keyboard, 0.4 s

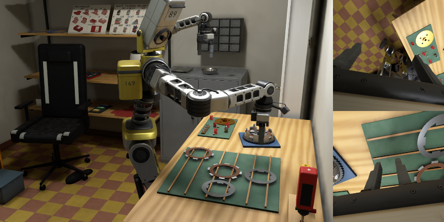R 377 529 1287, 0 100 1, -26 1 -97, 29. L 221 289 2011, 0 100 0, 46 0 -89, 110. Base. Camera 640, 0 30 95, 100 1 0

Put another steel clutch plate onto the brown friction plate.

R> a16 f34 s77 e3
